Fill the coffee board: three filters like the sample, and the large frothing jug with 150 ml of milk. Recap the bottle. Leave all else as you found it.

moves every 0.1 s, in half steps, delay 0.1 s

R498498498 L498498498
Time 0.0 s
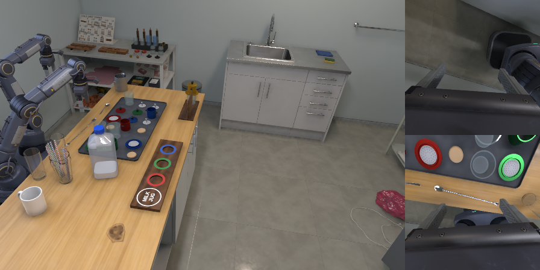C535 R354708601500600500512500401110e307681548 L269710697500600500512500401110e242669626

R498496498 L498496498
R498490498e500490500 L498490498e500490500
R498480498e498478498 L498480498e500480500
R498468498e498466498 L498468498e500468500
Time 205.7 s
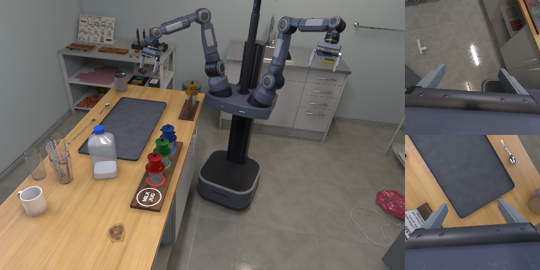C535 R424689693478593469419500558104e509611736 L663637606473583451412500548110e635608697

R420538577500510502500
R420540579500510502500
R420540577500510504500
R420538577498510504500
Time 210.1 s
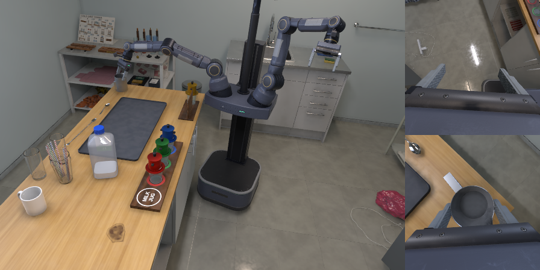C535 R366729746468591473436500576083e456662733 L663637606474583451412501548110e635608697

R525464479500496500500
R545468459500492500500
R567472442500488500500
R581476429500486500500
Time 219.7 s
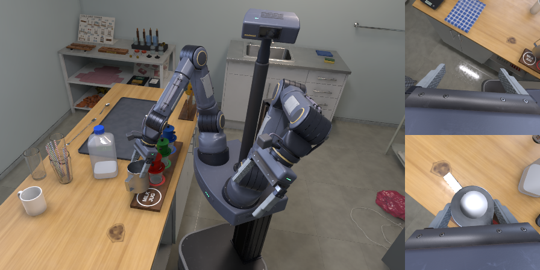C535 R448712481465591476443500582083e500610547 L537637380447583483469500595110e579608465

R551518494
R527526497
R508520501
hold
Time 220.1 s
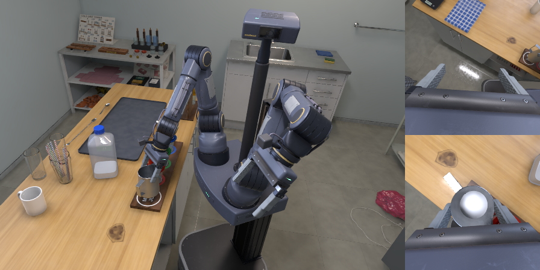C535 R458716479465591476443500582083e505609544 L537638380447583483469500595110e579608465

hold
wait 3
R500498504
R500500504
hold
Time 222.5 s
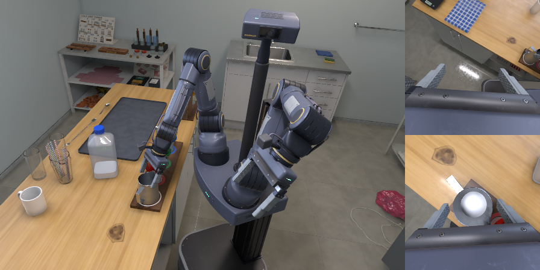C535 R457720479465591477443499582098e504610540 L537638380447583483469500595110e579608465

R451452536503512490500
R436452549506516487500
R429446556506518485500
R427446558506518487500
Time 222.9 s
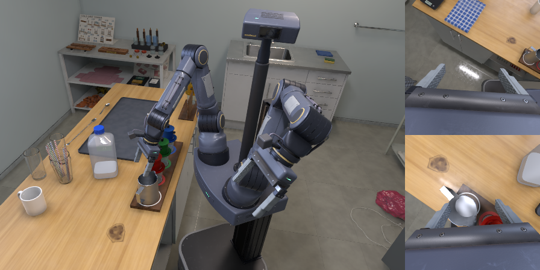C535 R448710485470593481450501586085e501610550 L537638380447583483469500595110e579608465

R425444557506518487500
R427446556506518485500
R429444556506518485500
R427444556506518485500
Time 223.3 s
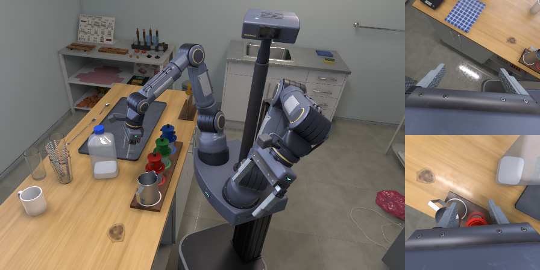C535 R433698497478597488461502592062e497611554 L537637380447583483469500595110e579608465

R427444558506520485500
R429446556506520487500
R429446554506518487500
R427444556506518487500
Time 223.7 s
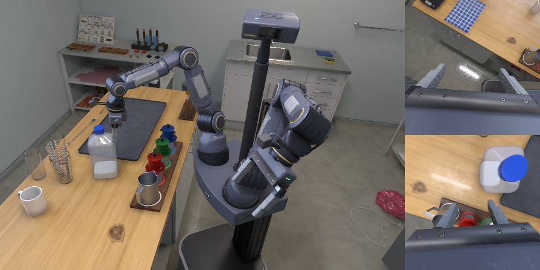C535 R418687508488599494474502597062e490613552 L537637380447583483469500595110e579608465

R429446556506518485500
R440458547505516489500
R453474537505512491500
R473498521
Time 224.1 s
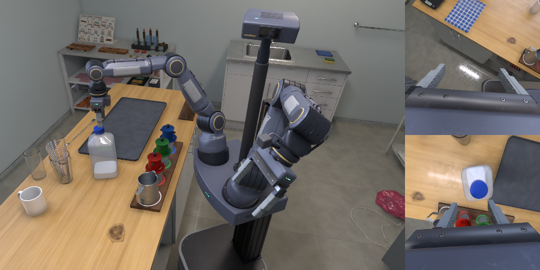C535 R404677518497600499485501599062e478620547 L537637380447583483469500595110e579608465

R489518511500504498500
R500516504
hold
hold
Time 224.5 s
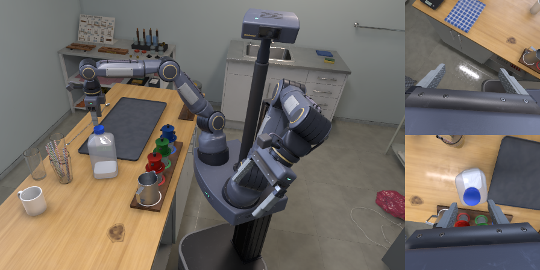C535 R399678521501600500490500600062e473624545 L537637380447583483469500595110e579608465

hold
hold
R502514500 L491506509504498498500
R502532500 L478514519508494497500
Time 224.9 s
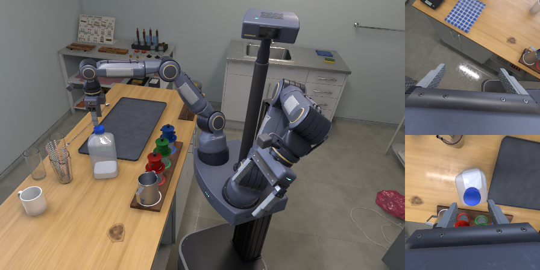C535 R399678521500600500490500600062e474624545 L537638380447583483469500595110e579608465

R502548502 L456526533515488492500
R502552502 L436536545521484490500
R502546502 L425544554525482489500
R502536500500500500472 L420548559528480487500
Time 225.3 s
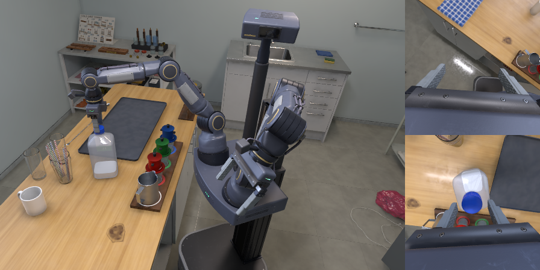C535 R399688521500600500490500600062e473624546 L526644387453588489461491591110e579608466

R502520500 L416550561528480487500e484496486
R502504500 L416548559528480487500e481496476
R502488502500502500500 L418546559528480487500
R502480502500506500500 L418546561528480487500
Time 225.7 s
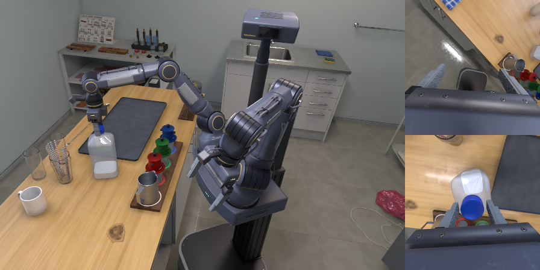C535 R399692521500600500490500600049e473624546 L508654399463593500446478582110e576607464

R502484500500518500500 L418546561528480487500
R502490500500532502500 L420546561528478487500
R502494500500538502500 L420546561529478489500
R504494500500538500500 L426542560527480491500
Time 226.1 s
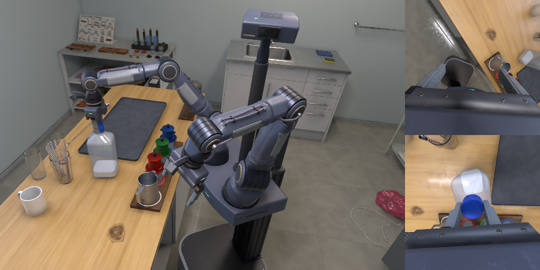C535 R399690521500600500506500600042e473624545 L491664412471595514433470567110e574608449

R504494500500540500500 L424542563527480489500e477564324
R502496500500542500500 L421544567529480489500e444568346
R500496500500540500500 L419546573530480487500e420560392
R502496502500540500500 L423546573528478487500e412552425
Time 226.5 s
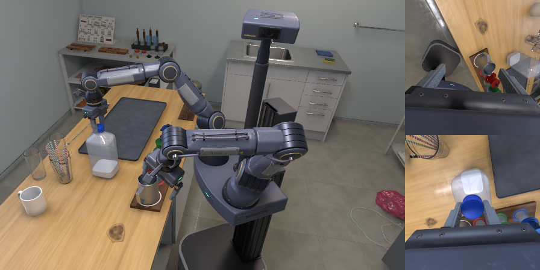C535 R399689521500600500534500594042e474624544 L475674424476593530422464550110e569618417

R504496502500540500500 L425546576528478487500e410548447
R504496502500542500500 L429544574528478487500e412544461
R504498502500542500500 L428544576530478487500e411544471
R502498502500540500500 L428544578530478487500e412546481
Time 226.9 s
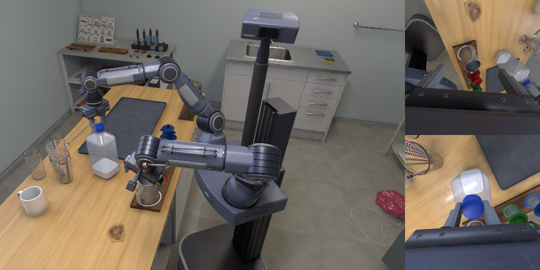C535 R399689521500600500561500580042e474623542 L459683440480587544412464530110e551628404

R502496500500540500500 L430542576527478489500e417546488
R502496500500540500500 L430542578527478489500
R504496502500542500500 L432542581527478489500
R502498502500542500500 L432544581530478487500
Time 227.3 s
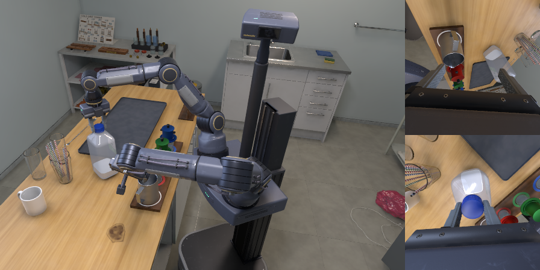C535 R399689521500600500581499559042e475624541 L444693456480579558406469510110e533638401

R502496500500540500500 L434542581530478487500
R502496500500538500500 L434542581528478487500e426556511
R504498500500532500500 L434540581527478489500
R504500502500520500500 L436540579527478489500
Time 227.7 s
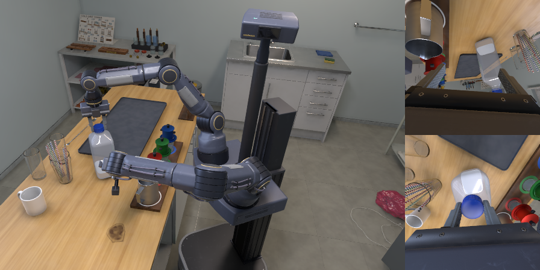C535 R399689521501600500594499533042e475624539 L430702474478568570403478491110e517648404

R504506500500510500500 L436540579527478489500
R502514500500504502516 L434540579527478489500
R502512500 L434540577527478489500
L437536569527478489500e443570536
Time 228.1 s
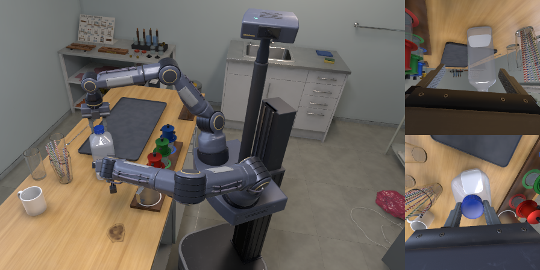C535 R399691521500600500596500527042e475623539 L416711491473556578404490474110e503659410

L452528551521484492500e460558528
L468516530513488495500e476538519
L484504512506492499500
L496500502
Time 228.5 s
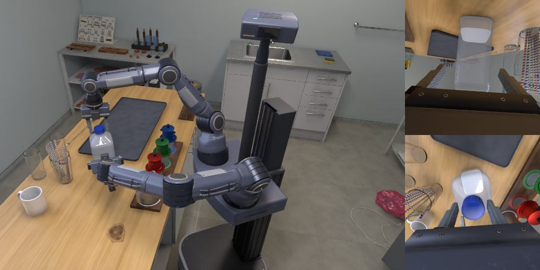C535 R399692521500600500596500527058e475624539 L408716501468548582407500464110e494670416

R504498500
hold
hold
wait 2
R504498498 L502496496
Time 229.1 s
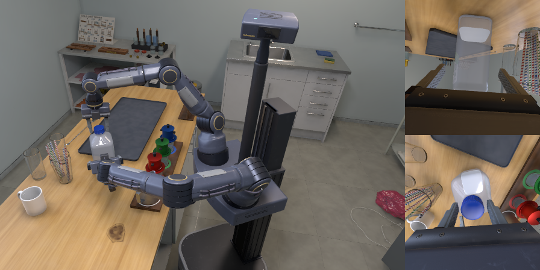C535 R399692521500600500596500527058e475624539 L407716501467547582407500463110e494671416

hold
hold
hold
L499498508508500503500
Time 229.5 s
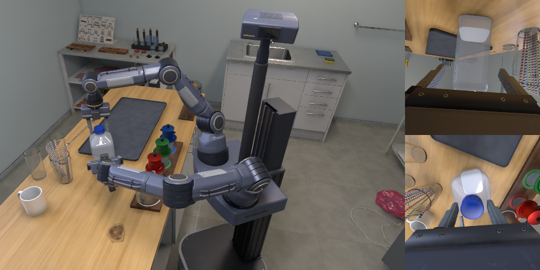C535 R399692521500600500596500527058e476623539 L407716501467547582407500463110e494671416

L496498516515500506500
L493498525525500509500
L490496533531500512500
L487496539533500514500
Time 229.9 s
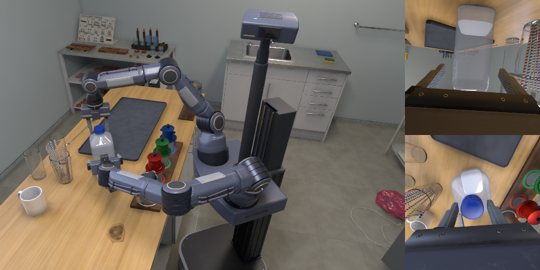C535 R399692521500600500596500527058e476623539 L406716504465535587407500463110e493678415

L485494543533500514500
L482496548529500511500
L482496552525500509500
L481496556519500508500
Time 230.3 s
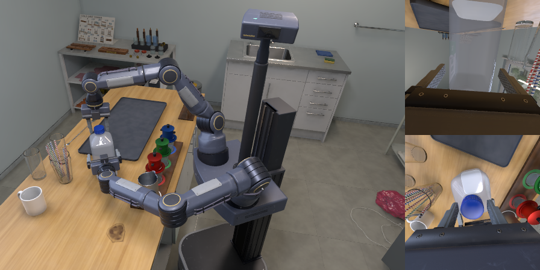C535 R399692521500600500596500527058e476623539 L402715514464512592407500463110e490695418

L484498552515500508500
L487498543511500505500
L490498531508500503500
L496498518
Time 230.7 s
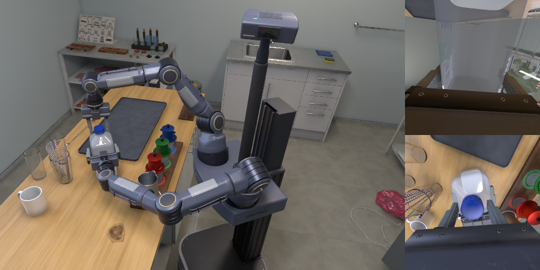C535 R399692521500600500596500527058e476623539 L398715523463501593407500463110e487705427

hold
hold
L502498498500500500476
L502498500
hold
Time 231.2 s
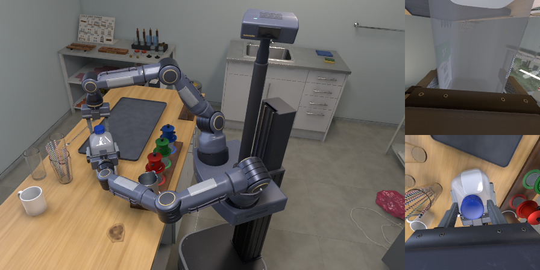C535 R399692521500600500596500527058e476623539 L397715525463500593407500463108e486706430

hold
hold
hold
hold
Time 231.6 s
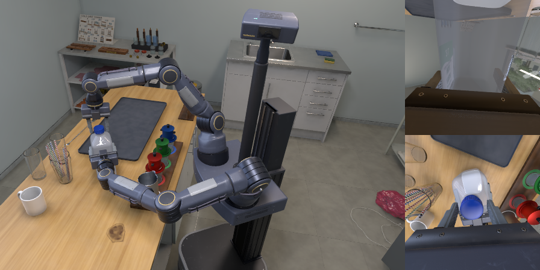C535 R399692521500600500596500527058e476623539 L397715525464500593407500464089e486706430

hold
hold
R502498500500500500476
hold
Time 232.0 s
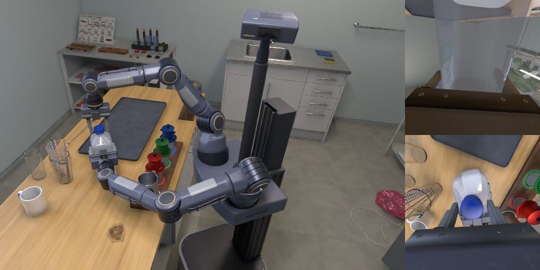C535 R399692521500600500596500527058e476623539 L397715525464500593407500464089e486706430

hold
hold
hold
L502498498
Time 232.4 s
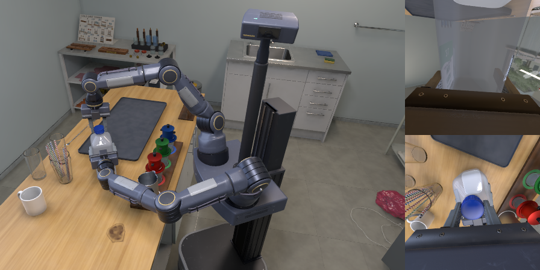C535 R399692521500600500596500527043e475624539 L398715525464500593407500464089e486706430

R502496500500494500500
R502496500500466500500
R504496500500434500500
R504496500500402500500
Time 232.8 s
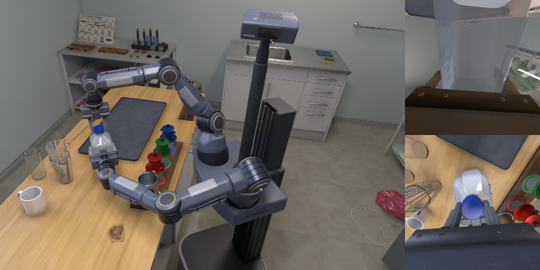C535 R399692521500600500594500534042e475624539 L397715525462501592408500462089e486706429

R504496500500384500500
R504496500500382500500
R504496500500384500500
R504496500500384500500
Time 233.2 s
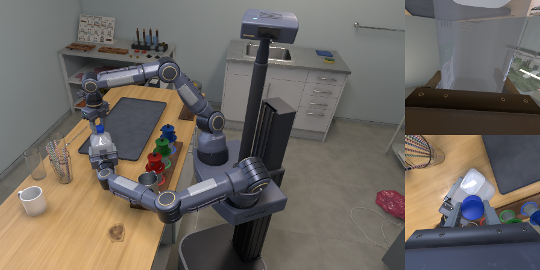C535 R399692521500600500537500593042e474624543 L397715525463500593407500463089e486706430

R504496500500384500500
R504496500500382500500
R502496500500384500500
R502496498500384500500
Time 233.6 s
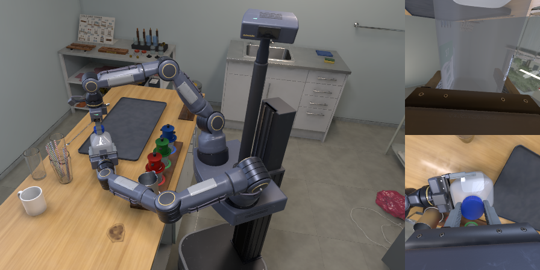C535 R399692521500600500456500590042e473624548 L397715525463501593407500463089e486706430

R504496498500386500500
R504496498500384500500
R504496500500384500500
R504496500500384500500
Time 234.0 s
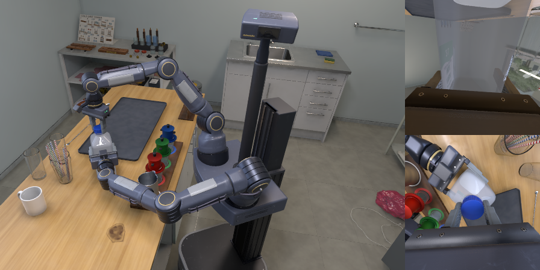C535 R399692521500600500405500530042e471625552 L397715525463500593407500463089e486706430

R504496500500382500500
R504496498500382500500
R502496498500390500511
R502496498500432500500
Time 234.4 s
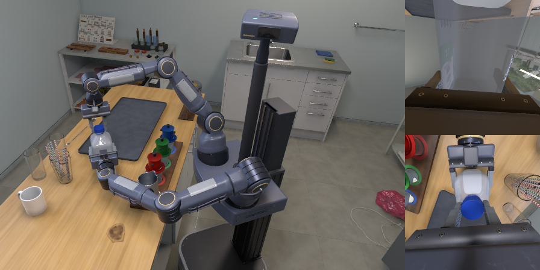C535 R399691521500600500413500450042e470626555 L398715525463500593407500463089e486706430

R504496500500472500500
hold
R504498498
R502500498
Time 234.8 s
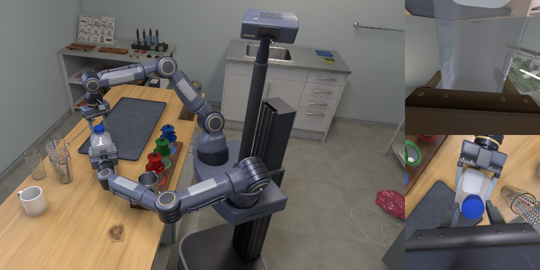C535 R399691521500600500426500433053e469627557 L397715525463500593407500463089e486706430

R502500498500508500500
R502498500500546500500e502496486
R504498500500588500500
R504498498500612500500
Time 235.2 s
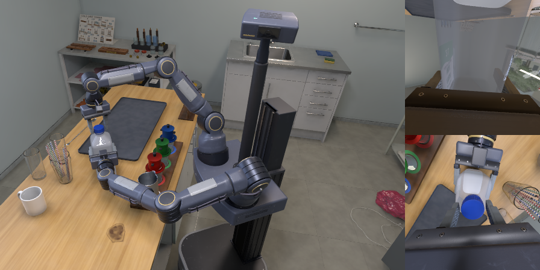C535 R399691522500600500413500450053e470627556 L397715525464500593407500464089e486706430

R502498498500614500500
R502498498500618500500
R502498498500618500500
R504498500500616500500
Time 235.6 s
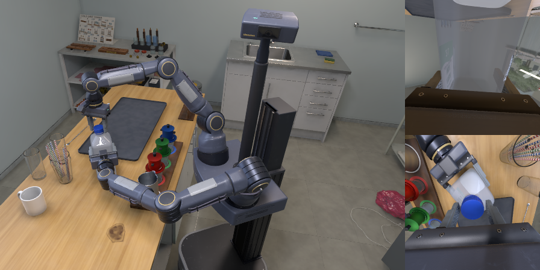C535 R399691521500600500404500529053e471625552 L397715525464500593407500464089e486706430

R504498500502616500500
R504498500502614500500
R502500498500616500500
R502498498500616500500
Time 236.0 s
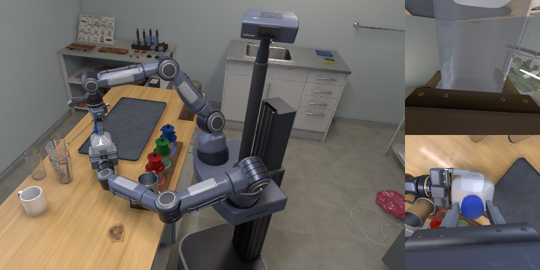C535 R399691521500600501456500590053e473624548 L397715525464500593407500464089e486706430

R502498500500618500500
R504498500500616500500
R504498500500614500500
R504498498500614500500
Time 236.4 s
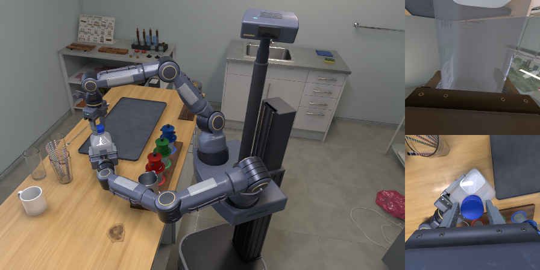C535 R399691521501600500537500593053e474624544 L397715525464500593407500464089e486706430

R502498498500608500500
R502498500500572500500
R502498500
hold
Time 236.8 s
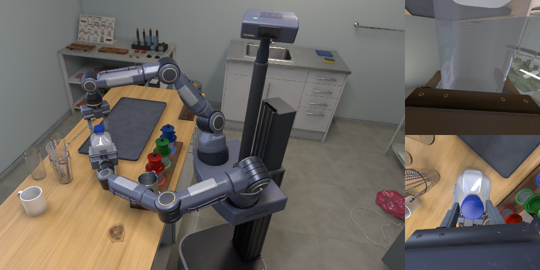C535 R399691521501600500584500554053e475623541 L397715525464500593407500464089e486706430

R504498498500500500485
hold
hold
hold
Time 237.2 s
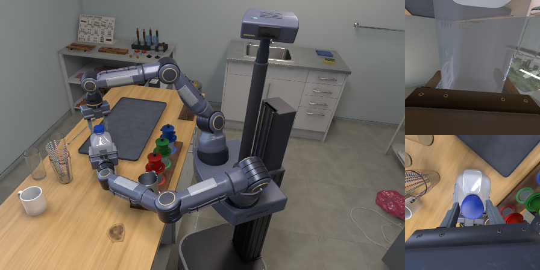C535 R399691521501600500584499554049e475623541 L397715525464500593407500464089e486706430

hold
hold
R502498500500492502495
R502498500500454502500
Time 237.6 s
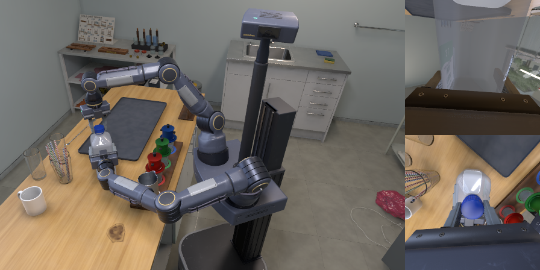C535 R399691521501600500584499554043e475623541 L398715525464500593407500464089e486706430

R502498500500412500500
R502498500500388502500
R502498500500384502500
R502498500500382502500
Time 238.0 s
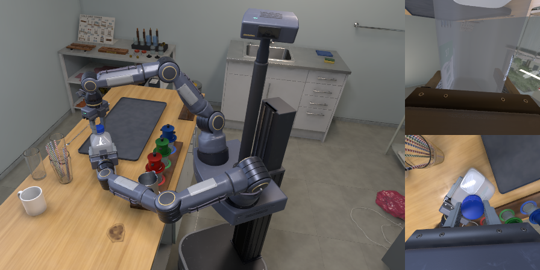C535 R399691521501600500537500593043e474624544 L398715525464500593407500464089e486706430

R502498500500384502500
R502498500500384502500
R502498500500386500500
R502498498498382500500
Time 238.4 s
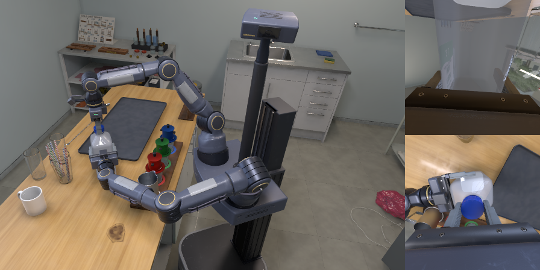C535 R399691521500600501457499590043e473624548 L398715525463501593407500464089e486706430

R502498498498384500500
R504498498498384500500
R504498498498386500500
R504498498498384500500e493506509
